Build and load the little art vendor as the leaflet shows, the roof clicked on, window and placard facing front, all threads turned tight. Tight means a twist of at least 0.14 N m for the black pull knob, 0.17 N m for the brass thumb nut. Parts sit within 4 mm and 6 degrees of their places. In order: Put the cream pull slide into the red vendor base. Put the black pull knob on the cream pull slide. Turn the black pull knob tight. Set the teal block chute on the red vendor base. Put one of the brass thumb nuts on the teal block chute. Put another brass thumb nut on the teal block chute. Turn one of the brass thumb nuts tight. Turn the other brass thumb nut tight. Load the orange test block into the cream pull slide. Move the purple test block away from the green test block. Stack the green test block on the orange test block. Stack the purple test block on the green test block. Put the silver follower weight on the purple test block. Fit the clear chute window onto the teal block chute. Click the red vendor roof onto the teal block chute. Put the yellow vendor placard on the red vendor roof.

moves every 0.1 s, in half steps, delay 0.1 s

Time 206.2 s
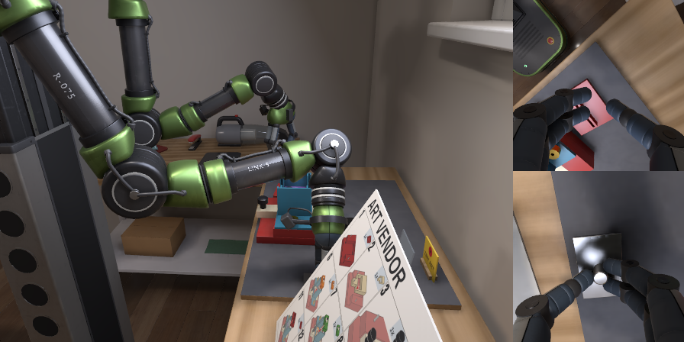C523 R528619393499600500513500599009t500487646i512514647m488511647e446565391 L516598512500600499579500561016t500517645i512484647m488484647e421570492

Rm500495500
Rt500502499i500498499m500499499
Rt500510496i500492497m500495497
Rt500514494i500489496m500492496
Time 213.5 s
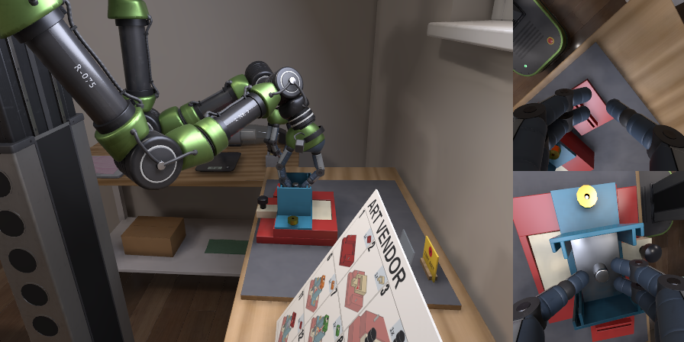C523 R521599454483598495403485521024t500480644i512520646m488522647e447561408 L516598512500600499579500562016t500517645i512484647m488484647e421570492

hold
R498502496 L498496498
R498490496 L501484492500502500500
R498472496t500499501i500496500m500496500 L508472479500504500500
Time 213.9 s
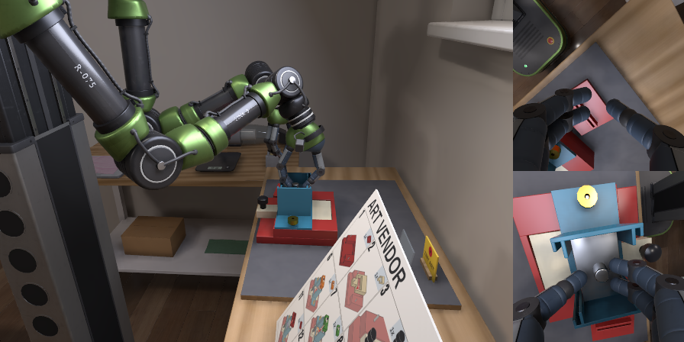C523 R521598454483598495403485521027t500475646i512520646m488519646e447561408 L516598512500600499579500561016t500517645i512484647m488484647e421570492

R497438492t500506498i500498499m500498499 L527468444500512500500
R492418477500504498500t500516494i500492497m500492497 L543474405500518502500
R481436438500514496500t500504499i500499500m500499500 L557484377498526502500
R471474397501524492500t500509497i500493498m500493498 L565490361498528502500
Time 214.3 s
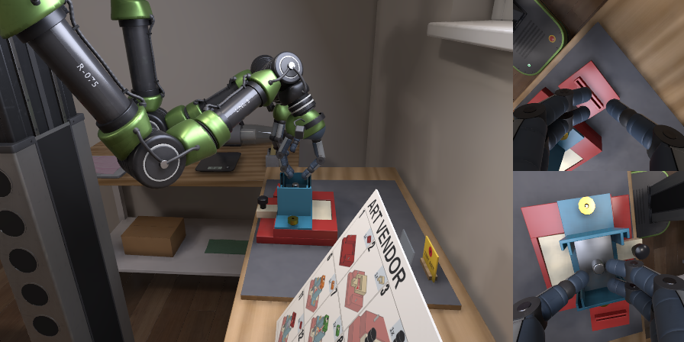C523 R521587450484599496404486523012t500485643i512514645m488514645e448561408 L523593499499600499584501554016t500517645i512484647m488484647e428570493

R464508366501530492500t500498503i500502502m500502502 L567496353498530502500
R459522356503532490500t500505499i500497499m500497499 L567496351498530502500
R459526354501532490500t500496502i500503502m500503502 L567496353498530502500
R459528356501532490500t500497501 L569496356498530502500
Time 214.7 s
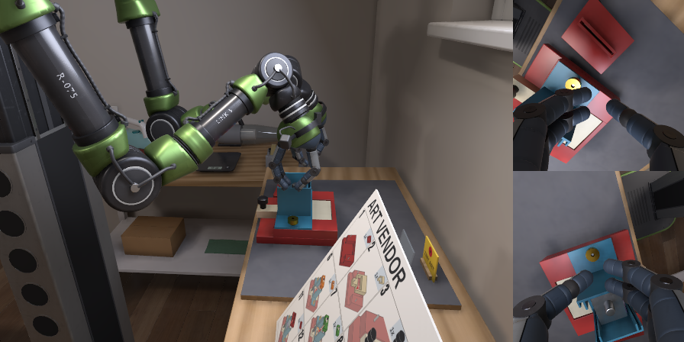C523 R515590426489599500409490541010t500487644i512513645m488513645e435567395 L535593474497600499593503538016t500517645i512484647m488484647e443569489

R458528358499534490500 L569496356498530502500
R458528360499534490500 L569498356498530502500
R460526364497532490500m500501500 L569498356498530502500
R463524374497528490500 L569496356498528502500
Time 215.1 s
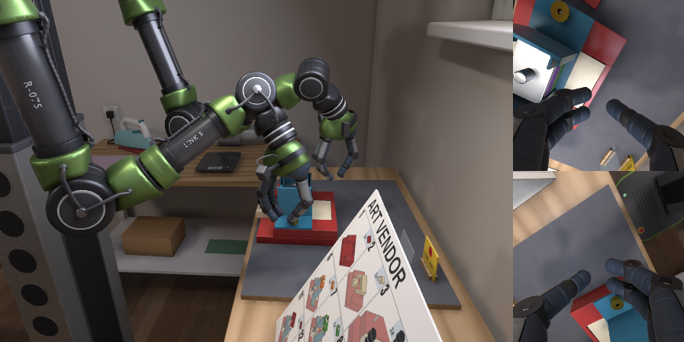C523 R509594405495600502417495556016t500483645i512515647m488515647e424570387 L546593452496600499597505523016t500517645i512484647m488484647e455566482

R471518401497522492500 L569496356498528502500
R480512432498516496500 L569496358498530502500
R489506465498510498500 L569498358498530500500
L569500362498530500500
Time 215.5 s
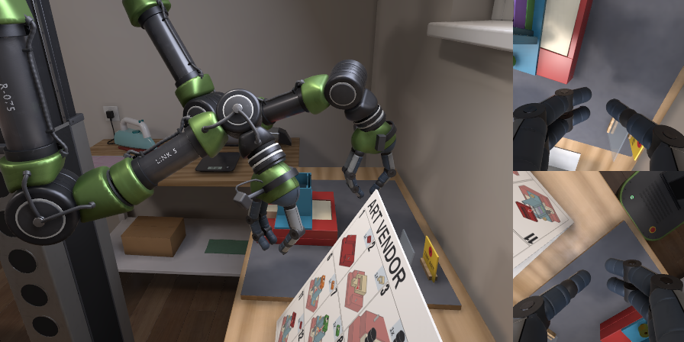C523 R504597388499600501425499566016t500483645i512515647m488516647e412570383 L558592427493600500600507505016t500517645i512484647m488484647e470558470

L562510371498526500500
L552524390498524502500
L534538429
L517542467
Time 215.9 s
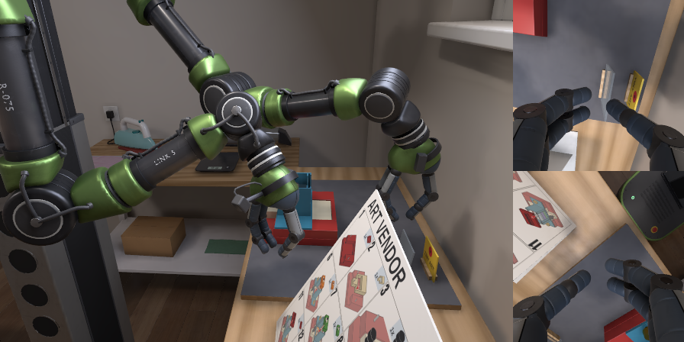C523 R504598387499600501426499567016t500483645i512515647m488516647e411570383 L568595404492600501599508489016t500517645i512484647m488484647e483544456

L505532494
L500516504498500498500
hold
hold
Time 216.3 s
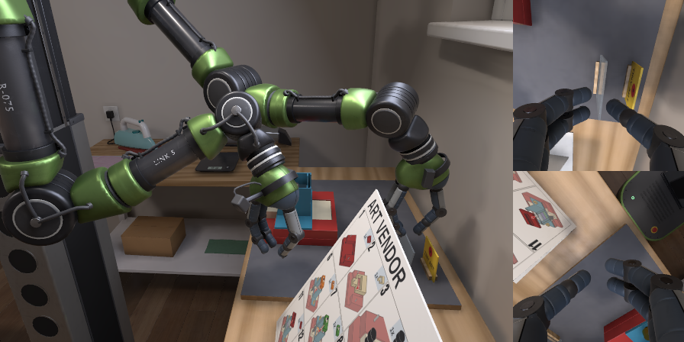C523 R504598387499600501426499567016t500483645i512515647m488516647e411570383 L570600402492600501599508488016t500517645i512484647m488484647e486540453

hold
L498498502
hold
R500498504
hold
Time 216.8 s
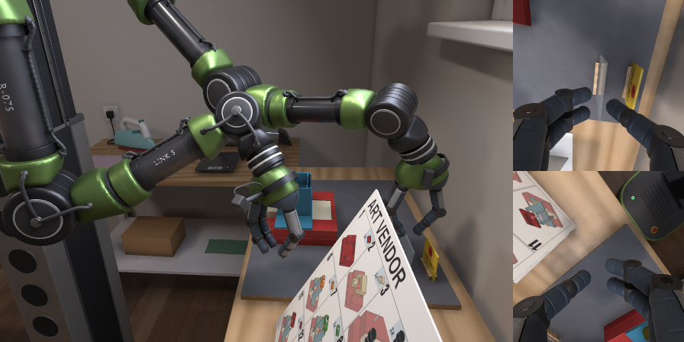C523 R504598387499600501426499567016t500483645i512515647m488516647e411570383 L570600402493600501599507488016t500517645i512484647m488484647e485541454

hold
hold
L500514502
L502530502500502498500
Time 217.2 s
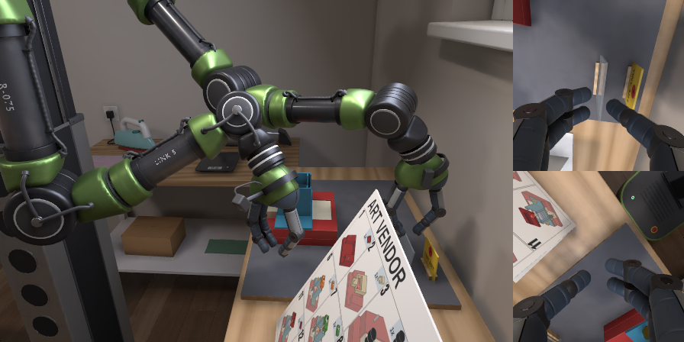C523 R504598388499600501426499567016t500483645i512515647m488516647e412570383 L570601402493600501599507488016t500517645i512484647m488484647e485541454

L502542502
L502542502
L500528502
L498514502
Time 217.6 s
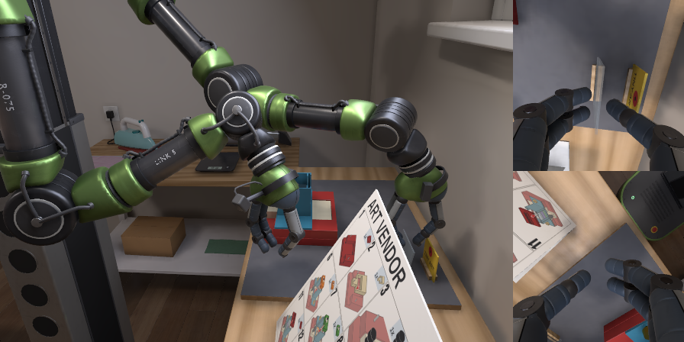C523 R504598388499600501426499567016t500483645i512515647m488516647e412570383 L570608402493600501599507487016t500517645i512484647m488484647e486540453

hold
Lt500496500i500504500m500505500
Lt500495500i500505500
Li500505500m500506500
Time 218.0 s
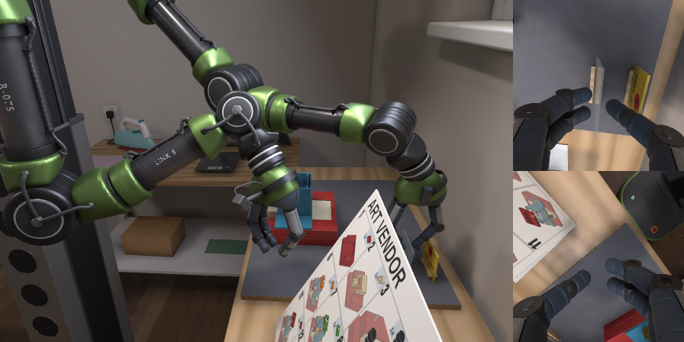C523 R504598388499600501426499567016t500483645i512515647m488516647e412570383 L570608402493600501599507487013t500515645i512486647m488486647e486540453

Lt500495500i500505500m500506500
Lt500495500i500505500m500506500
Lt500495500i500505500m500506500
Lt500497500i500505500m500501499
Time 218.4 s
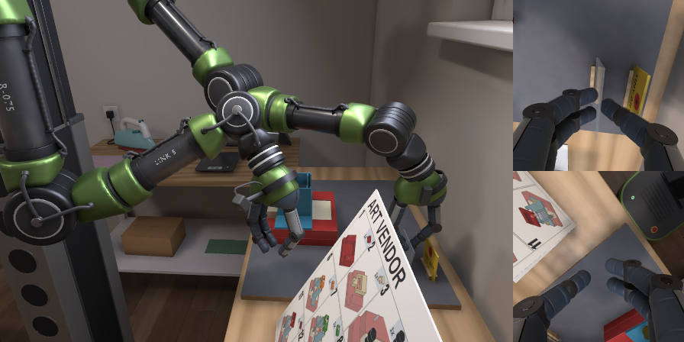C523 R504598388499600501426499567016t500483645i512515647m488516647e412570383 L570608402493600501599507487000t500510646i512492647m488492648e486540453

Lt500488494i500509496m500511495
Lt500476485i500518490m500520489
Lt500468477i500525484m500527484
Lt500470479
Li500525485m500527484
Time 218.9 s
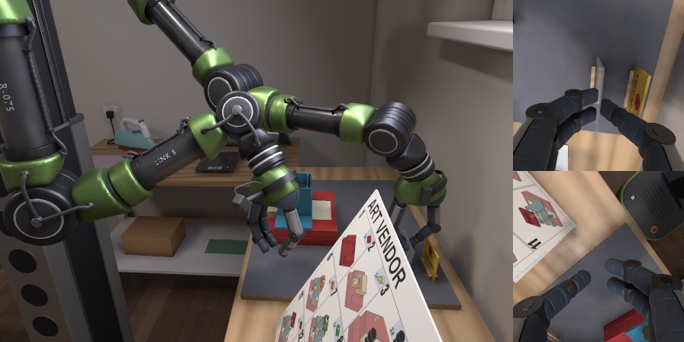C523 R504598388499600501426499567016t500483645i512515647m488516647e412570383 L570608402493600501599507487000t500507644i512493646m488493646e486540453

L500494502
L500480502
L497460506
L487436529
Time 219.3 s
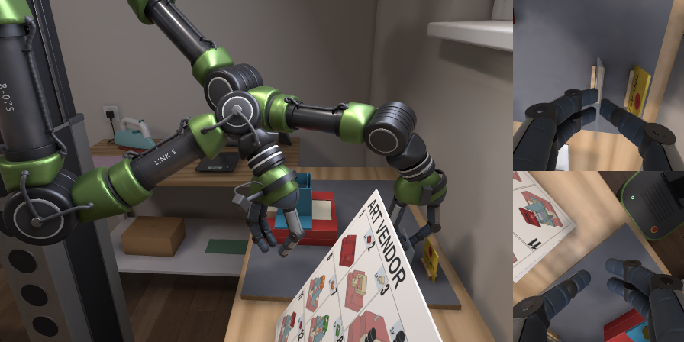C523 R504598388499600501426499567016t500483645i512515647m488516647e412570383 L570608402493600501599507487000t500507644i512493646m488493646e486540453

L473422558
L453424594
R498498504 L439434619
L428444632500502502500
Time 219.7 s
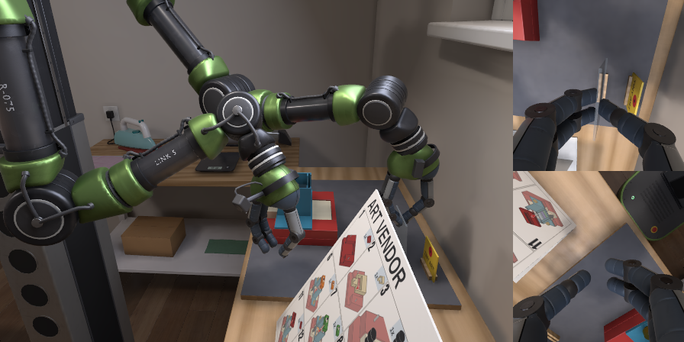C523 R504598388499600501426499567016t500483645i512515647m488516647e412570383 L566594412494600501599506487000t500506643i512493646m488493646e478551463

L422446634
L412446627
L401446618t500472482i500526485m500528484
L387446602
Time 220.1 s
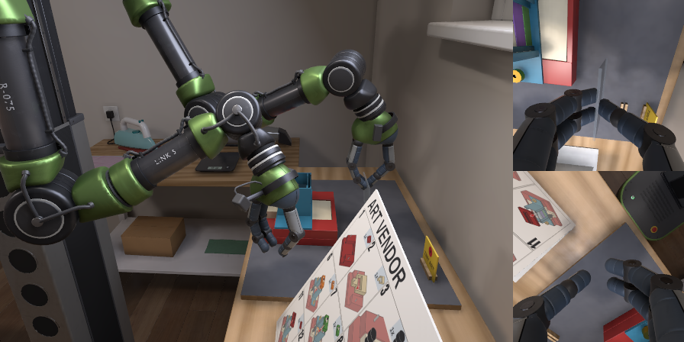C523 R504598388499600501426499567016t500483645i512515647m488516647e412570383 L552585435494600500599506486000t500506643i512493646m488493646e465561475

L375446591
L367448579
L363450570502502502500
L366464560
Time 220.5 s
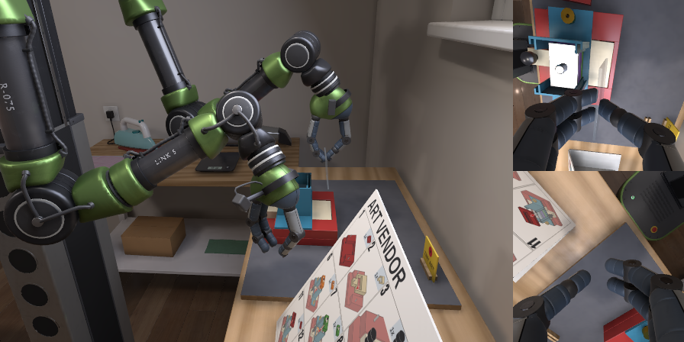C523 R504598388499600501426499567016t500483645i512515647m488516647e412570383 L534577449494600500599506486000t500506644i512493646m488493646e454566482

L381480554
L419508535
L458528518
L486530505
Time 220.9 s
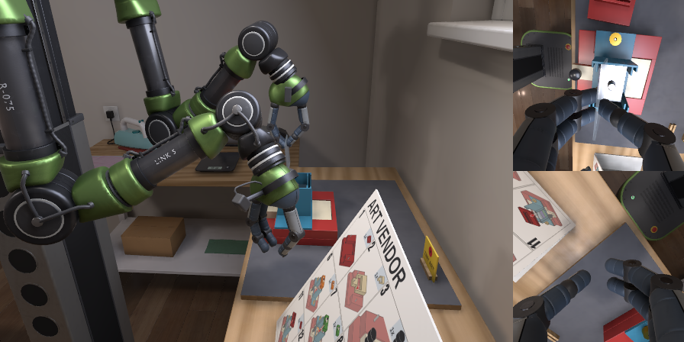C523 R504598388499600501426499567016t500483645i512515647m488516647e412570383 L514573458494600500599506486000t500506644i512493646m488493646e439569489

hold
L498506500500500502500
L498500500
hold
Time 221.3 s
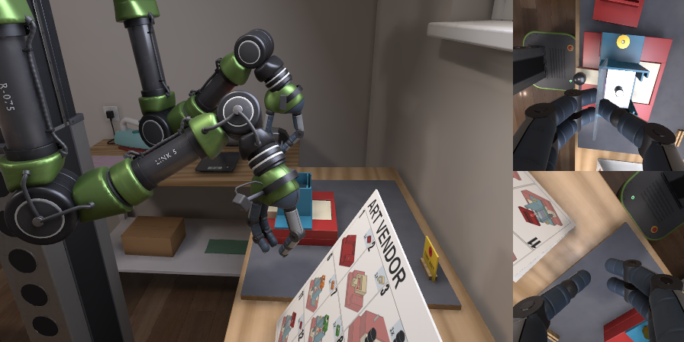C523 R505598388499600501426499567016t500483645i512515647m488516647e412570383 L512577459493600501599507486000t500506644i512493646m488493646e435570490

L498498498
L497502488501500506500
L496504478501502512500
L496508474501502514500
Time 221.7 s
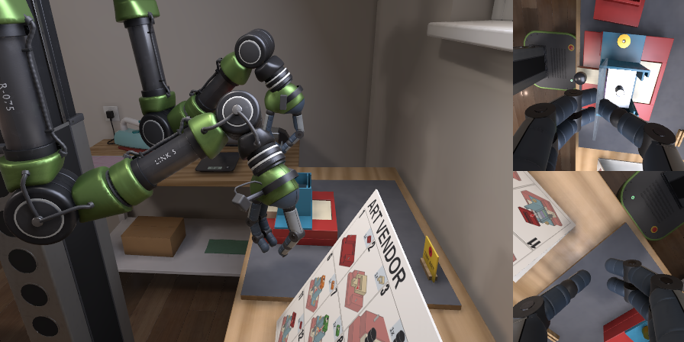C523 R504598388499600501426499567016t500483645i512515647m488516647e412570383 L512577458492600501599508486000t500506644i512493646m488493646e436570490

L498510480501502512500
L497512488
L496512496
Lt500473483i500527484m500529483
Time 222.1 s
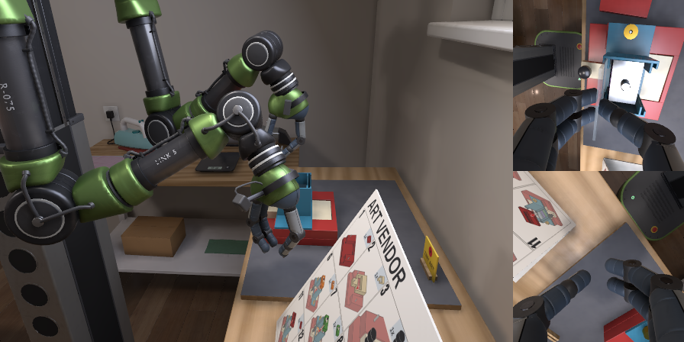C523 R505598388499600501426499567016t500483645i512515647m488516647e412570383 L512579454484599502597516485000t500506644i512493646m488493646e439569488

hold
hold
hold
L498512500
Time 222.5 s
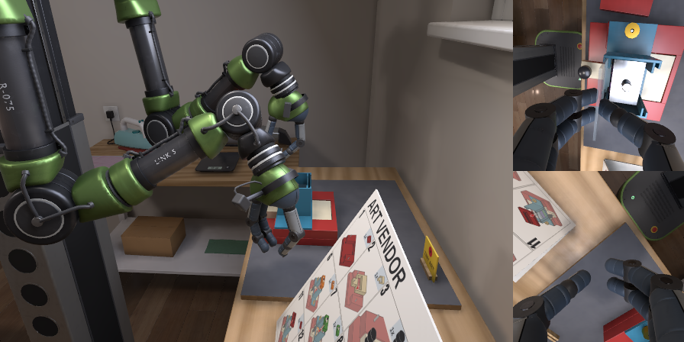C523 R504598388499600501426499567016t500483645i512515647m488516647e412570383 L512580454484599502598516485000t500506644i512493646m488493646e439569488

L498528500
L498544500
L498552500
L498556500
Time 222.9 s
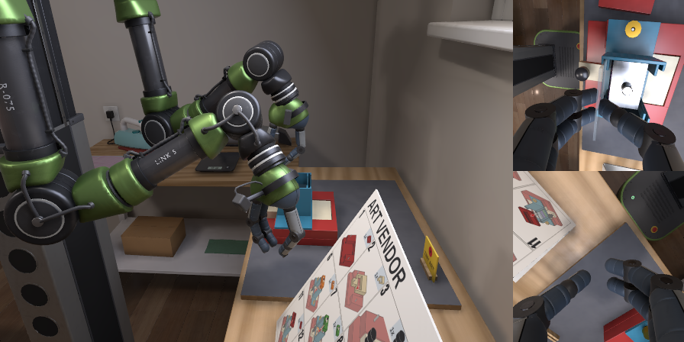C523 R505598388499600501426499567016t500483645i512515647m488516647e412570383 L512585454484599502597516485000t500506644i512493646m488493646e437570489

L498558502
L498552502
L498544500
L498528500
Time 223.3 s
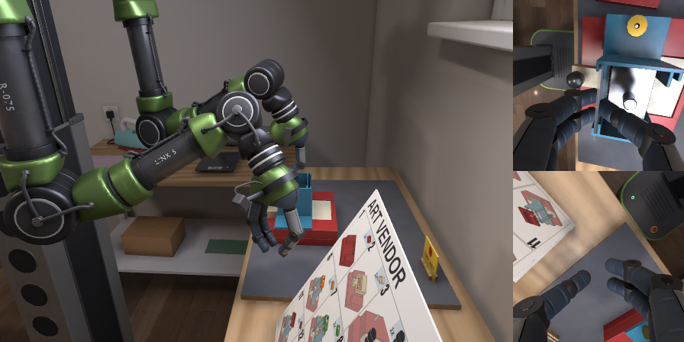C523 R504598388499600501426499567016t500483645i512515647m488516647e412570383 L512594454484599502597516485000t500506644i512493646m488493646e433570491

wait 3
Lt500486493i500515493m500516493
Lt500499500i500501500m500501500
Lt500501500i500499500m500499500
Lt500502500i500498500m500498500
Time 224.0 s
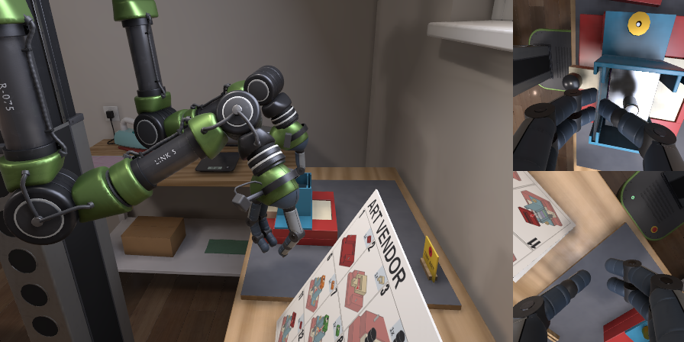C523 R504598388499600501426499567016t500483645i512515647m488516647e412570383 L512597454484599502598516485000t500507644i512492647m488492647e431570492

Lt500503499i500497499m500497499
Lt500504499i500497499m500497499
Lt500504500
Lt500502501i500498500m500496500
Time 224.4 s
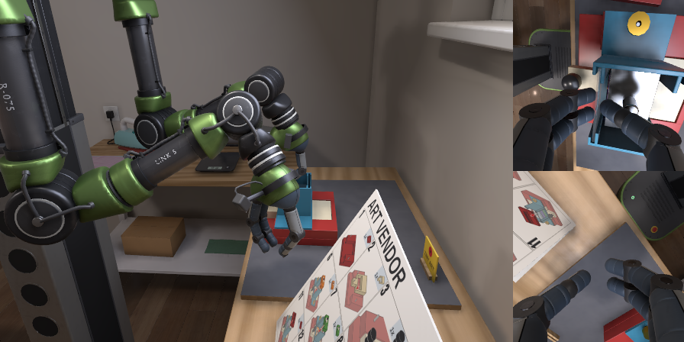C523 R505598388499600501426499567016t500483645i512515647m488516647e412570383 L512597454484599502598516485006t500511643i512488646m488489646e431570492

L498490500t500502501i500498500m500497500
L498478500t500502501
L495456506500494498500t500510501i500491500m500492500
L490434519500484498500i500491501
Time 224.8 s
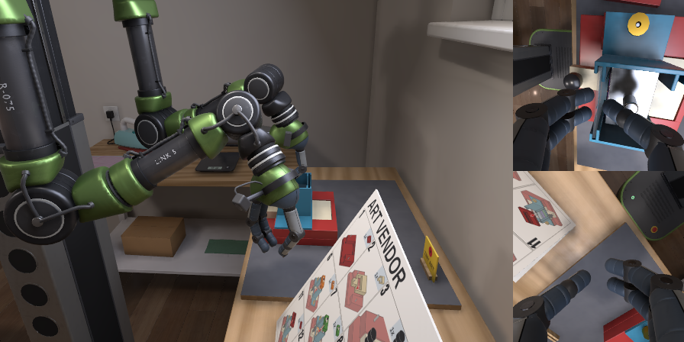C523 R504598388499600501426499567016t500483645i512515647m488516647e412570383 L512594454484599501598516485013t500515645i512485646m488485646e432570492

L480442544500462496500i500493501
L469478576501434494500
L465518597501412492500
L470538608503402490500
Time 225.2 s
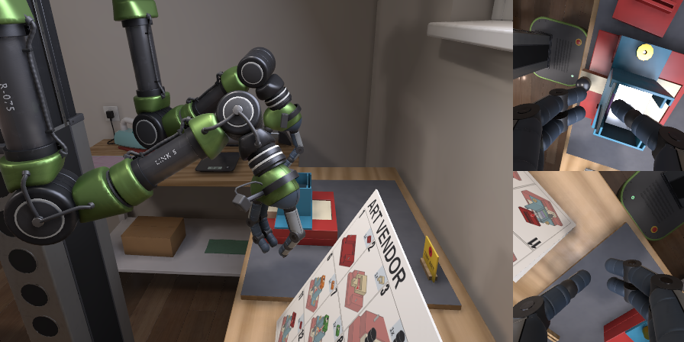C523 R505598388499600501426499567016t500483645i512515647m488516647e412570383 L509588462487599498599513511027t500522645i512479647m488479646e430570493

L489544605507400491500
L513546600509398491500
L540546590509398493500
L565546584511398493500
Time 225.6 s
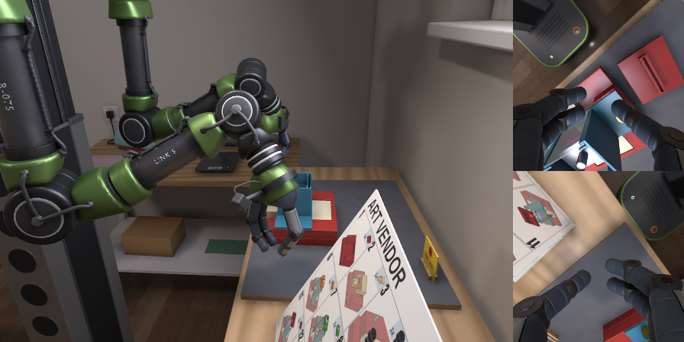C523 R504597388499600501426499567016t500483645i512515647m488516647e412570383 L508595480495600494576507565027t500522645i512479647m488479646e420570496

L574552573510406495500
L571560562510420497500
L550562545508442499500
L526556524
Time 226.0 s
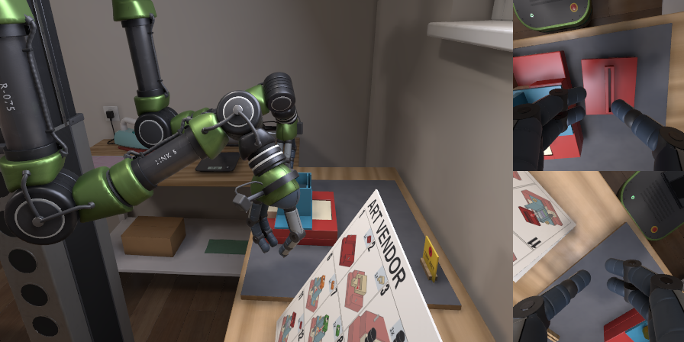C523 R505598388499600501426499567016t500483645i512515647m488516647e412570383 L521606494499600499528502596027t500523645i512479647m488479646e433570492

L507540509502488498500
hold
L498506500
hold
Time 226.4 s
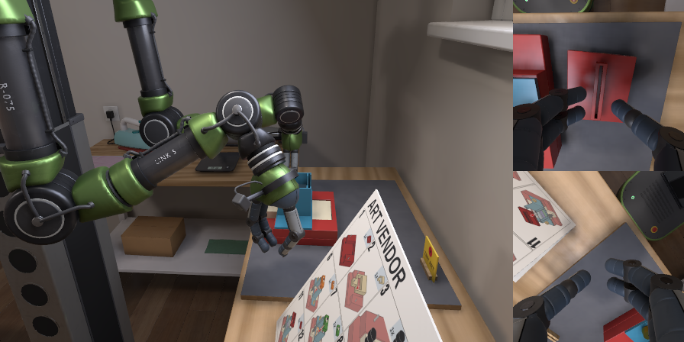C523 R504598388499600501426499567016t500483645i512515647m488516647e412570383 L522612495500600499522501597027t500523645i512479647m488479646e434570492

hold
L498514500
L498526500
L498538500
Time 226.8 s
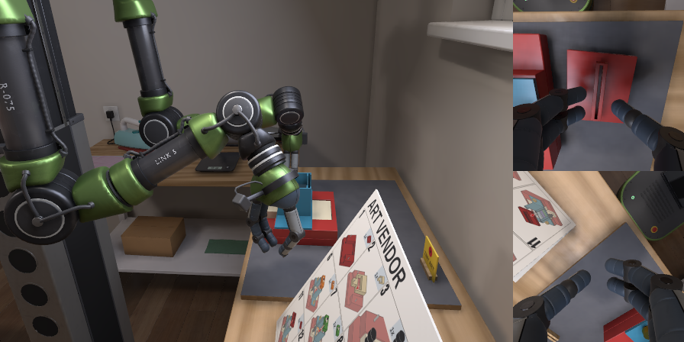C523 R505598388499600501426499567016t500483645i512515647m488516647e412570383 L522613495500600500523500597027t500523645i512479647m488479646e434570492

L498536500502502500500
L498526500
hold
hold
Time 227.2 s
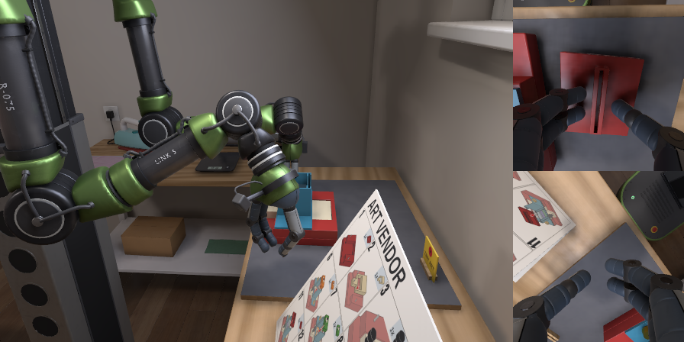C523 R504598388499600501426499567016t500483645i512515647m488516647e412570383 L522619495500600500523500597027t500523645i512479647m488479646e433570492

Lt500496500i500505500m500504500
Lt500489500i500511500m500511500
Lt500493498i500506498m500505499
Lt500483493i500515495m500514495
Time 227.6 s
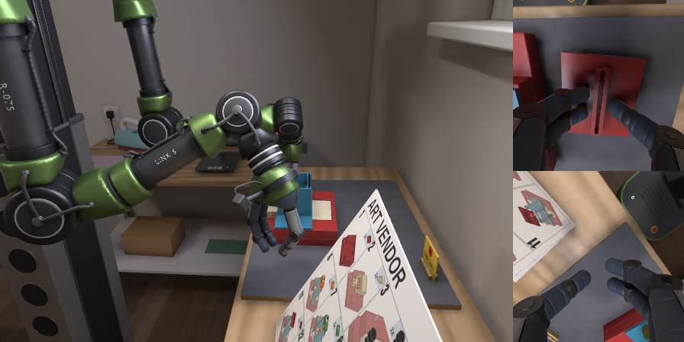C523 R504598388499600501426499567016t500483645i512515647m488516647e412570383 L522619495500600500523500597013t500515645i512486647m488485646e433570492

Lt500474486i500522490m500521491
Lt500473485i500523490m500523490
hold
Lt500475486
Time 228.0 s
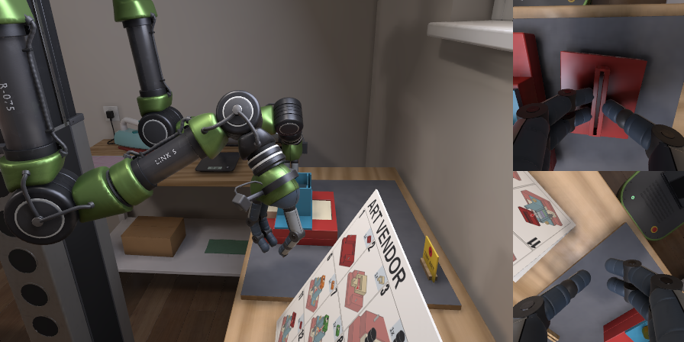C523 R504598388499600501426499567016t500483645i512515647m488516647e412570383 L522619495500600500523500597008t500512643i512488646m488488645e433570492

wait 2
L498484500
L498464500
L498432498
L498406496500502500500
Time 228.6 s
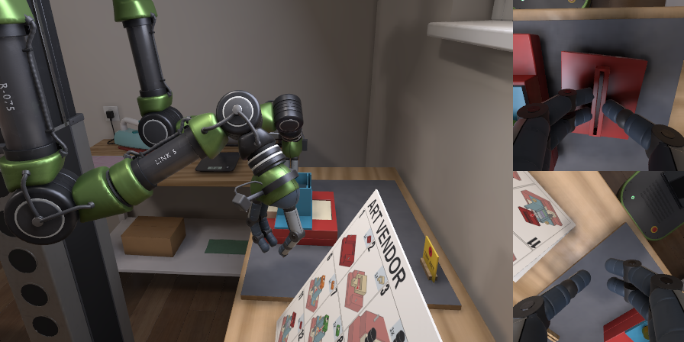C523 R505598388499600501426499567016t500483645i512515647m488516647e412570383 L522614495500600500523500597008t500512643i512488646m488487646e434570492

L497390488500510500500
L498384478500520500500
L496388455500538500500
L494396435500556502500
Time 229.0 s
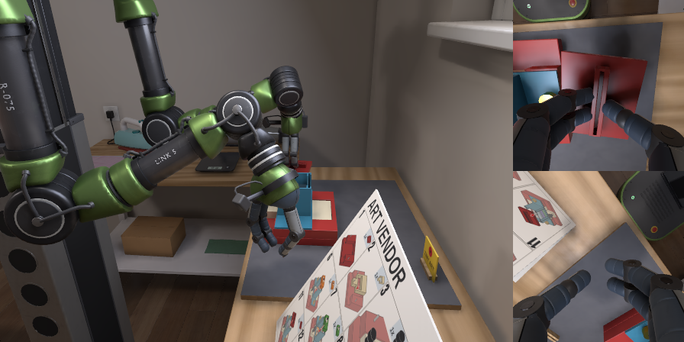C523 R505598388499600501426499567016t500483645i512515647m488516647e412570383 L522597492500600500530500595008t500512643i512488646m488487646e436570492

L492416411500578502500
L489436395500592500500
L488458385498602500500
L488472383498604500500
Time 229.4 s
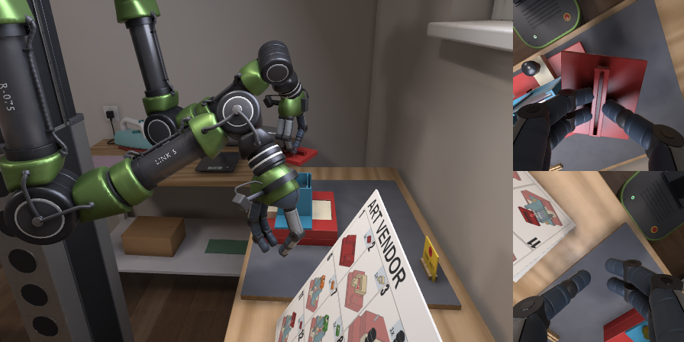C523 R505598388499600501426499567016t500483645i512515647m488516647e412570383 L521583477500600501570500572008t500512643i512488646m488487646e438570490

L488482383498606500500
L490488383498604500500
L492502391498598500500
L493516403498584500500
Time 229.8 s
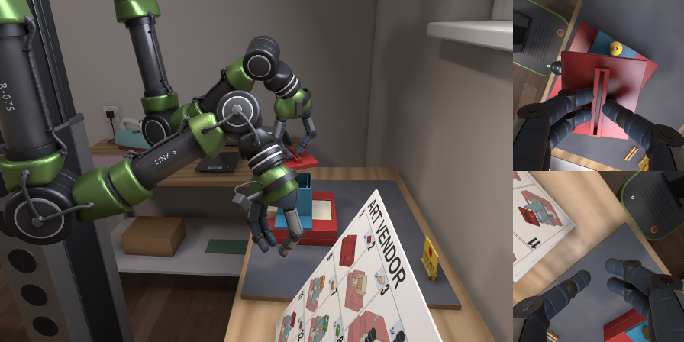C523 R504598388499600501426499567016t500483645i512515647m488516647e412570383 L519580457500600501599500517008t500512643i512488646m488487646e438570489

L494532437498556500500t500476487i500522489m500522489
L495538467
L497530492
hold
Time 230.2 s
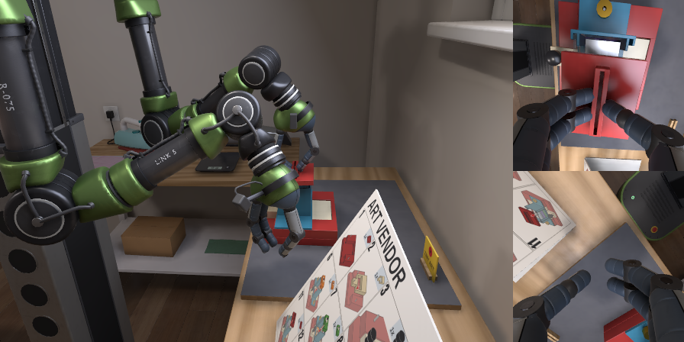C523 R505598388499600501426499567016t500483645i512515647m488516647e412570383 L519585446500600501599500485008t500512643i512488646m488488646e437570488

hold
hold
L501502512498500502500
L502506524498498504500
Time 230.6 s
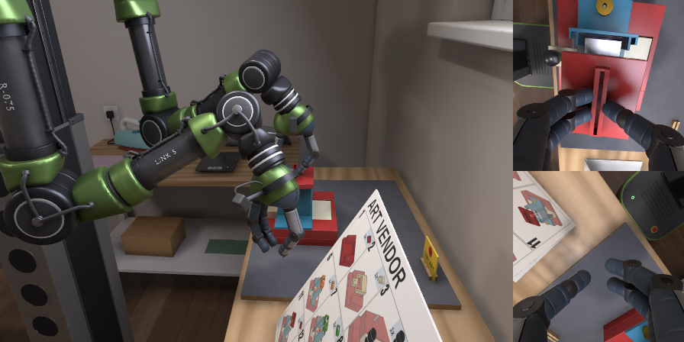C523 R504598388499600501426499567016t500483645i512515647m488516647e412570383 L519586446500600500599500485008t500512643i512488646m488488646e436570489

L505510537497496506500
L504512541497496508500
L503514532
L502516520
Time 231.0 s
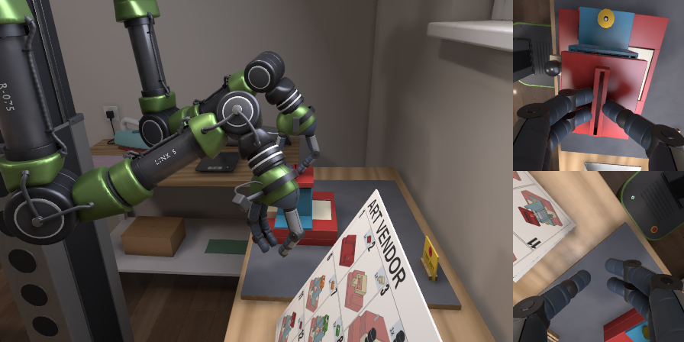C523 R505598388499600501426499567016t500483645i512515647m488516647e412570383 L520588452496600498599504487008t500512643i512488646m488488646e435570490

L499518508
L498518502
L498512500
hold
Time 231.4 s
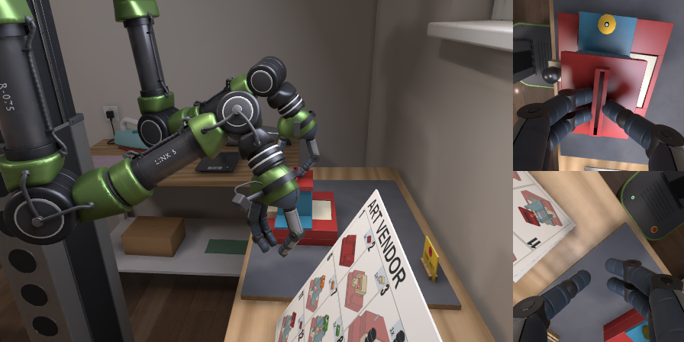C523 R504598388499600501426499567016t500483645i512515647m488516647e412570383 L520591453495600498599504487008t500512643i512488645m488488645e434570491

hold
L500504502
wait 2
L500508502
L500510502
L500514502
L500520502
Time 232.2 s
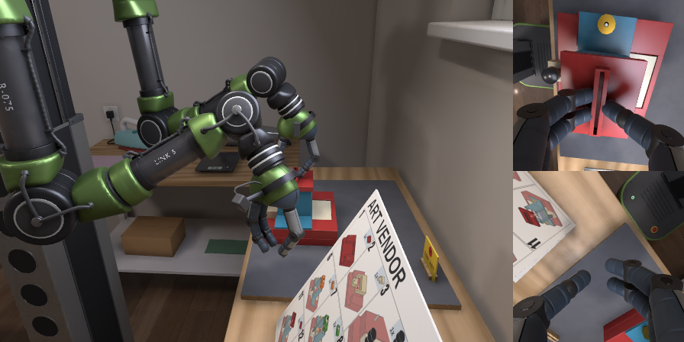C523 R504598388499600501426499567016t500483645i512515647m488516647e412570383 L520591453496600499599504487008t500512643i512488645m488488645e434570491

L500524502t500477488m500523488
L498528502t500475486i500522490m500521490
L500528502
L500532502
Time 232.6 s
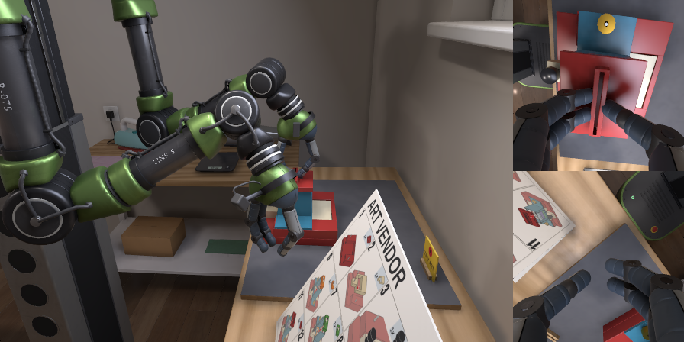C523 R504597388500600501426499567016t500483645i512515647m488516647e412570383 L520591453496600499599503487008t500512643i512488645m488487645e434570491

hold
hold
L498524502
L498514502
L498506502
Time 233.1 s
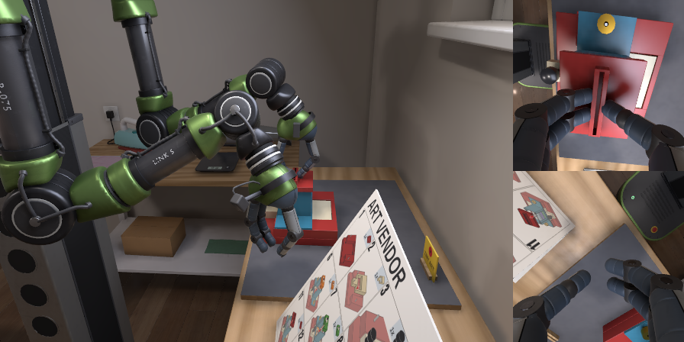C523 R504598388500600501426499567016t500483645i512515647m488516647e412570383 L520591453496600499599504487008t500512642i512487645m488487645e434570491

L498500502
L498498502
L498498502498500500500
hold
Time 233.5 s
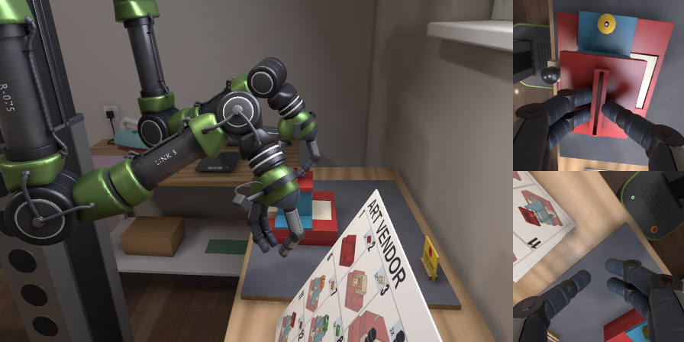C523 R505598388499600501426499567016t500483645i512515647m488516647e412570383 L520591453495600499599505487008t500512642i512487645m488487645e434570491

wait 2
L498498502t500477488i500520491m500520491
L498496502t500483492i500516494m500516494
Lt500488495i500511496m500511496
L500494502t500492498i500508498m500508498
L500494502t500494498i500506498m500506498
L500492502t500495499i500505499m500505499
